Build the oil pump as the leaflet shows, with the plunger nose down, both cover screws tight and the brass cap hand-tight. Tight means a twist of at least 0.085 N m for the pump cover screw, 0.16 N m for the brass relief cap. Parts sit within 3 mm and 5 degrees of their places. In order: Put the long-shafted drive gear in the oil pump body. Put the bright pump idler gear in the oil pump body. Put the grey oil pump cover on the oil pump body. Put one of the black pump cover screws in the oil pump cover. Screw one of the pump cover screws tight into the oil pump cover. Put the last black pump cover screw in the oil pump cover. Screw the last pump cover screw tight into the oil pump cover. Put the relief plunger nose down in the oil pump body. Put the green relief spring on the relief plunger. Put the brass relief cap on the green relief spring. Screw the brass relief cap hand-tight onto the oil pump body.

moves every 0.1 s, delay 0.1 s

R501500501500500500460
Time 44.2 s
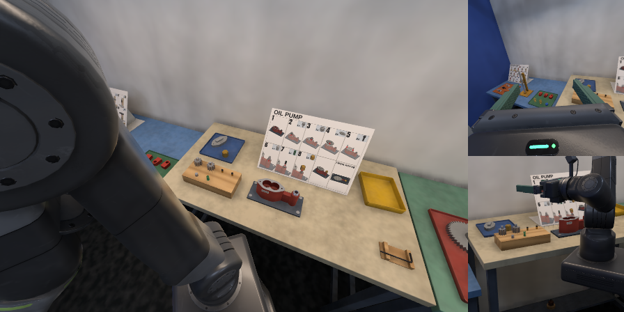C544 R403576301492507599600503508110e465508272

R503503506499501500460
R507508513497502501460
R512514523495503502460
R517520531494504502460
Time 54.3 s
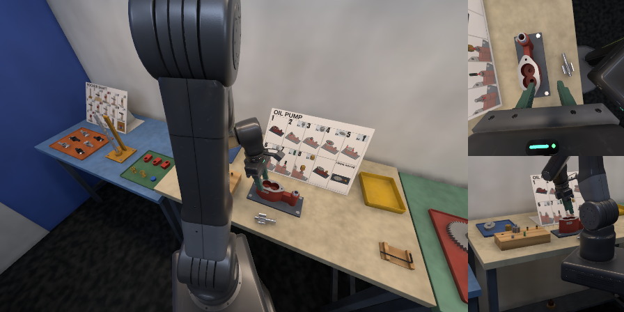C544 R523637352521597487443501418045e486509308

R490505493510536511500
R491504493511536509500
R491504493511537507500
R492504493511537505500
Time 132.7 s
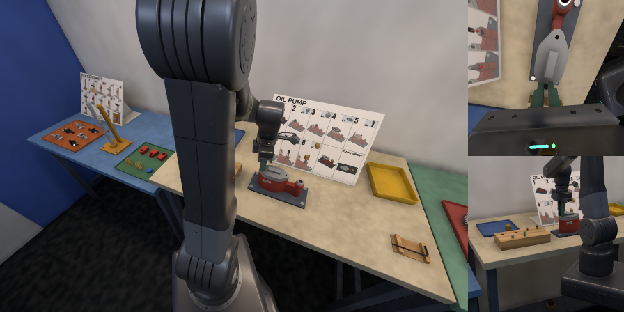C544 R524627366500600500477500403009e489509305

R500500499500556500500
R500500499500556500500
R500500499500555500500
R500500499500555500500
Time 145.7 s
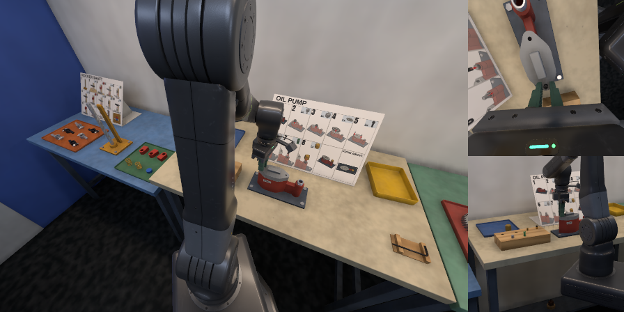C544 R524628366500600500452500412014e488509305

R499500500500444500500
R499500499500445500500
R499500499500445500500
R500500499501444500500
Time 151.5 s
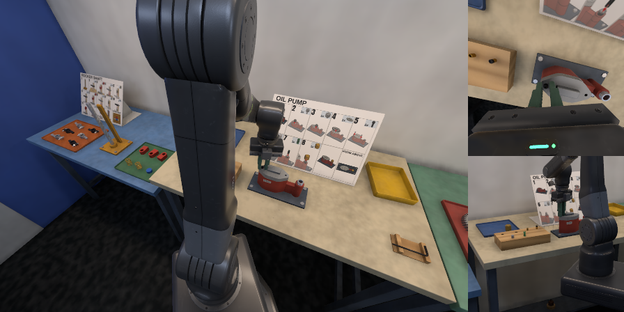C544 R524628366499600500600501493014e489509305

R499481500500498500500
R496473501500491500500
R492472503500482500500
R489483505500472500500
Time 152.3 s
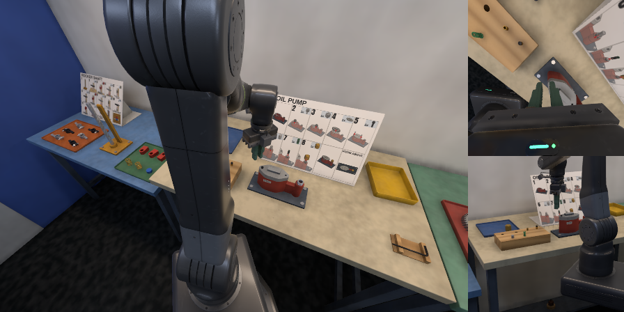C544 R517617370500600500585500553014e485507299

R484502507500460500500
R485502507500460500500
R485502507500459500500
R485502507500459500500
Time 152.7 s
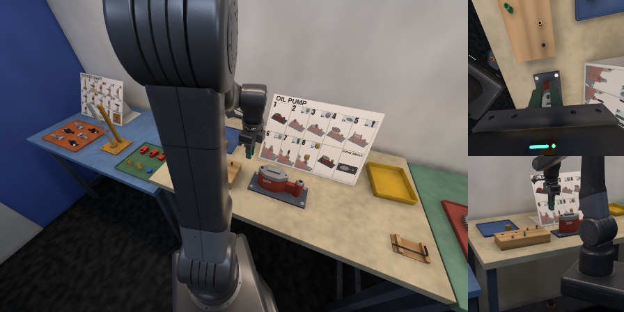C544 R510618373500600500540500592014e484508301

R484502507500460501500
R485502508500460501500
R485502508500460500500
R485502507500460500500
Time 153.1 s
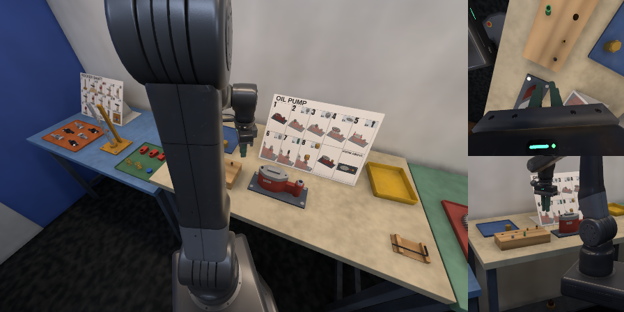C544 R504619376500600500480500598014e483508303

R484502507500460500500
R485503507500460501500
R486504507500462501500
R487507506500467500500
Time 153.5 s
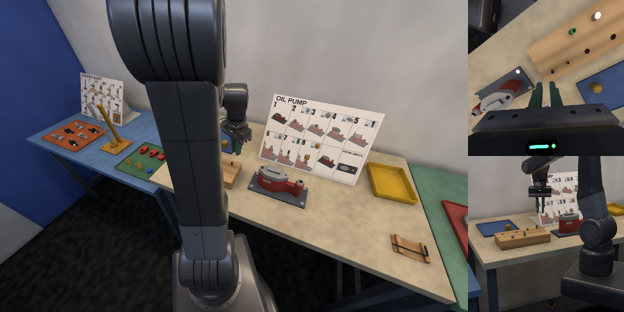C544 R497620380500600500424500565014e482509306

R489510504500473500500
R494512502500483500500
R497512501501492500500
R499507500
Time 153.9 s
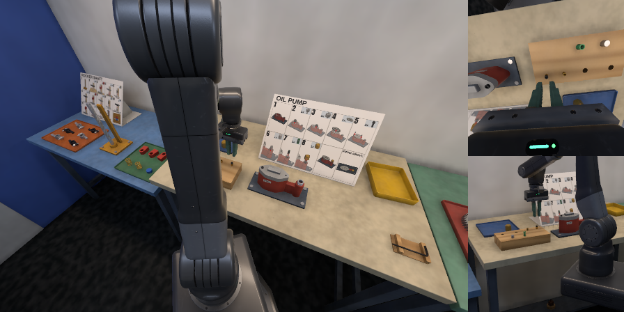C544 R494625381500600499409501542014e481509309

R500502499500499500500
hold
hold
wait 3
R500506500500501500508
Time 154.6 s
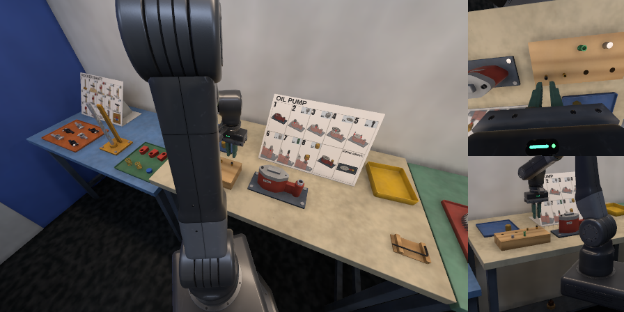C544 R494626381500600500409500541014e481510310

R500513500
R500517500
R500517500
R500516500
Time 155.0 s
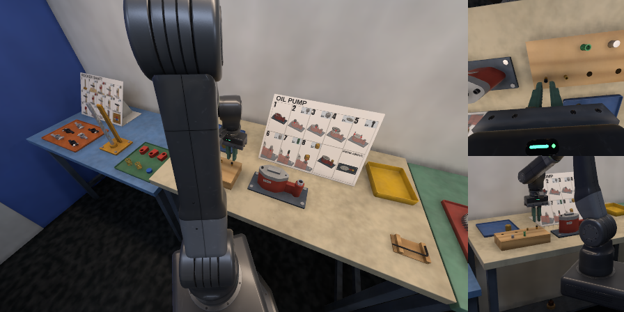C544 R494632382500600500409501541021e481510314

R500513500
R500511499
R500508499
R500504499
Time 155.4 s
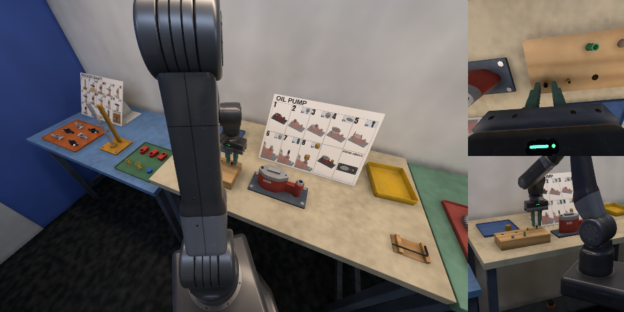C544 R494637382500600500409501541022e480512319

hold
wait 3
R500500500500500501493
hold
R500500499500500500500
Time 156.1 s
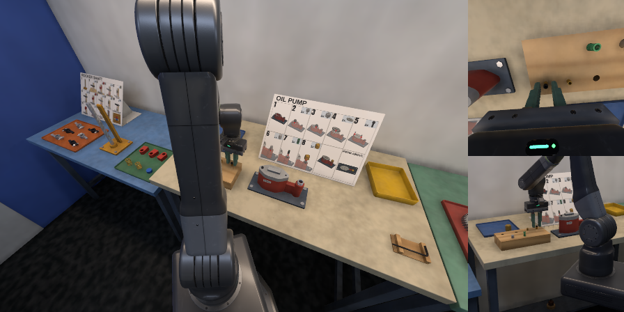C544 R494638382500600500409500541022e480512320

hold
hold
R500499499500500500495
hold
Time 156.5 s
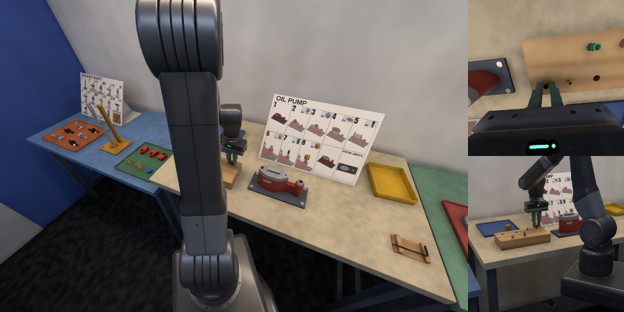C544 R494638382500600500409500541015e480512320

R500499500501500500497
hold
R500500499500500500497
hold
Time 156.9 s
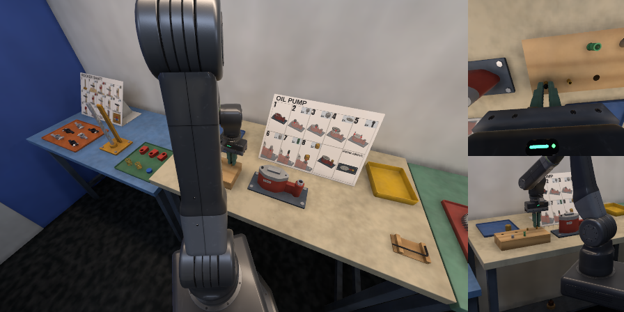C544 R494638382500600500409500541009e480512319

hold
R499491499
R500480499
R500468499500499500500
R502462498500497500500
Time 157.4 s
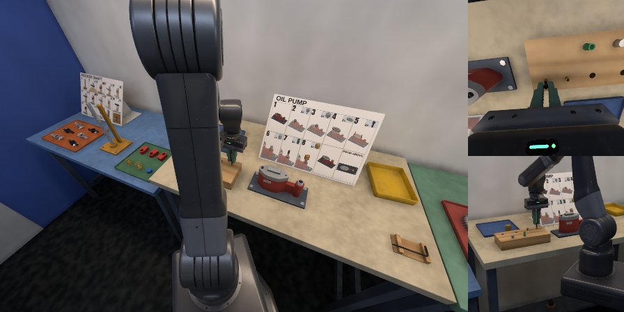C544 R494632382500600500409500541009e481511316

R508460496500488500500
R514464492500477500500
R520478489500468500500
R523491488500463500500
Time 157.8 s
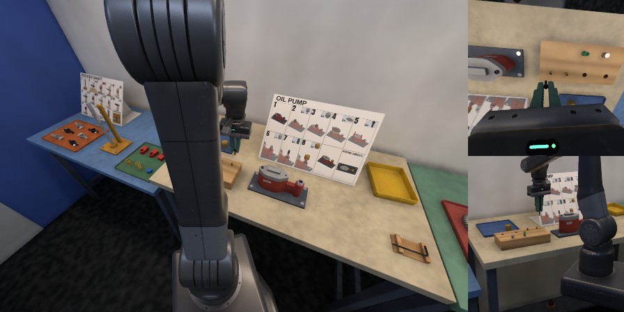C544 R498617380500600500402500518009e482508305

R525498487500461500500
R525499487500460499500
R525500487500460499500
R525500487500460500500
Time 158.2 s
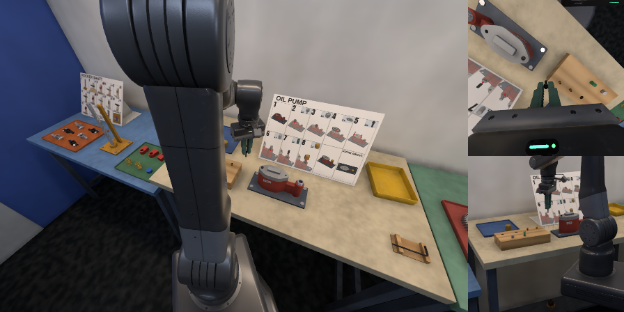C544 R509616375500600500408500461009e484508301

R525500487500460500500
R525499487500460499500
R525499487500460499500
R524500487500460499500
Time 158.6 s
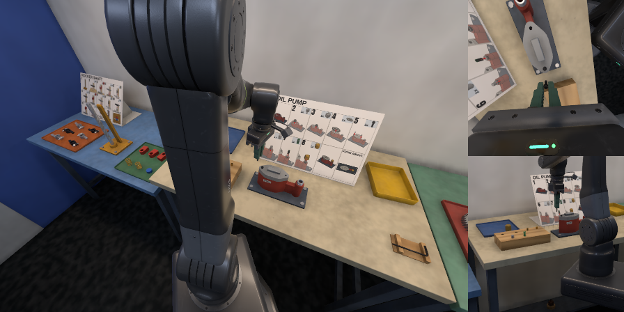C544 R521616368499600500452500412009e486507299

R524500487500460499500
R525499487500460499500
R525499488500460500500
R524500488499460500500
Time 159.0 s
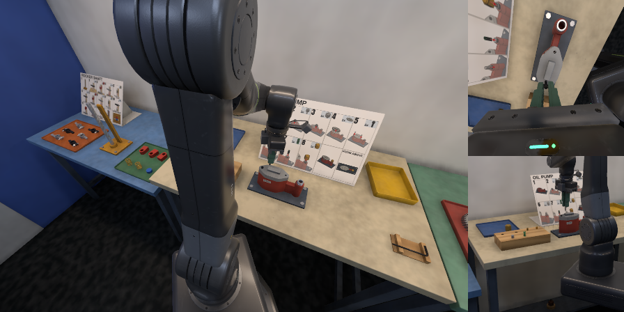C544 R532616363499600500510500400009e488507299

R524500487500461499500
R523500487500463499500
R520502489500468500500
R516506492500474500500
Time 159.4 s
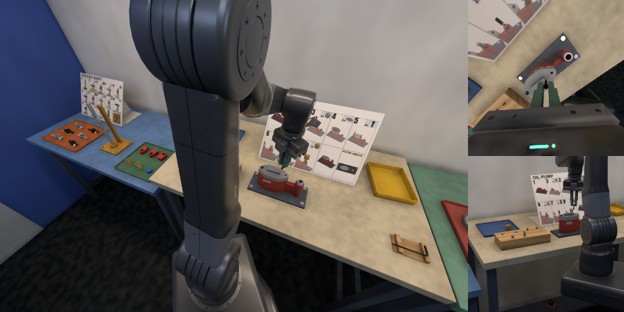C544 R541616359500600500555500417009e490508299

R509509495500484499500
R503511498500493499500
R500507499
R499502499
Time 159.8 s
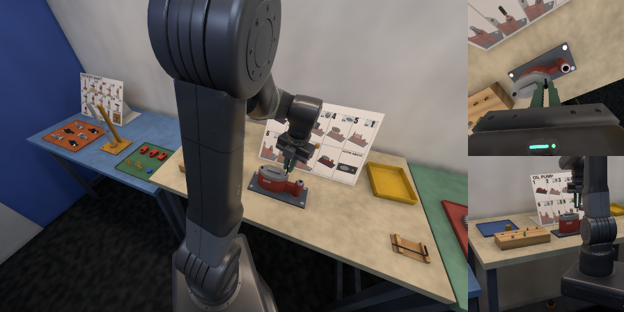C544 R545620357500600500571500430009e493508302

hold
hold
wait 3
R499501500
R499503500
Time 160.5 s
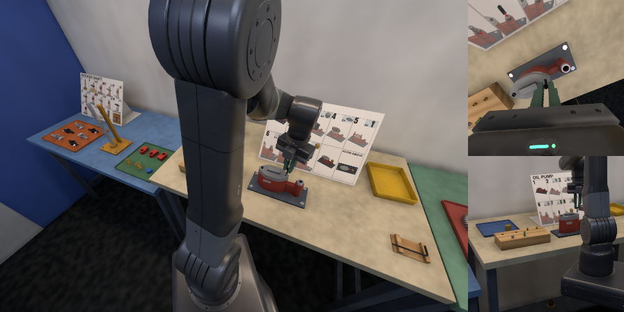C544 R545620357500600500571500429009e493508302

R499504500500499500500
R499503500
R499503500
R499503500
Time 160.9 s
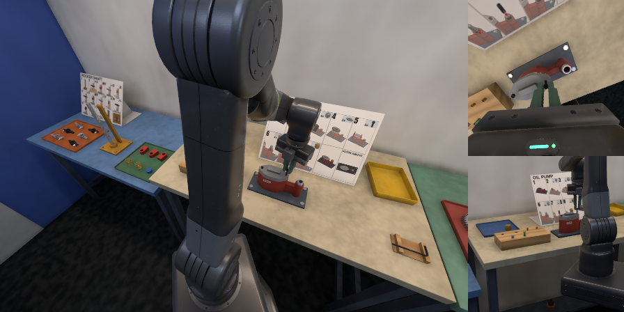C544 R545622357500600500571500430009e493509303

R499503500
R499503499
R500504499
R500505500
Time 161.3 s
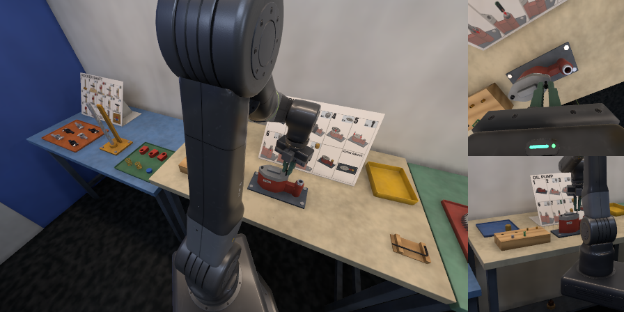C544 R545623357500600500571500430009e494509303

R499505500
R499504500
R499504499
R499504499
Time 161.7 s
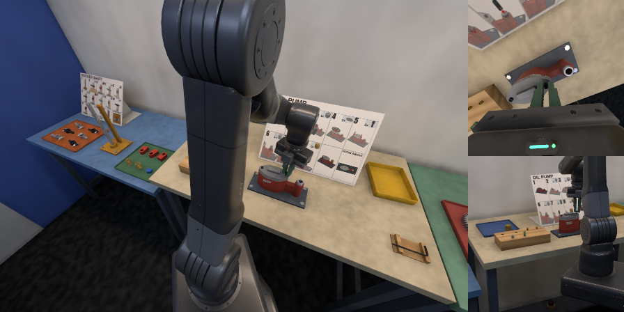C544 R545626357500600500571500430009e495509305

R500503500
R500501500
hold
hold
R500500500500523500500
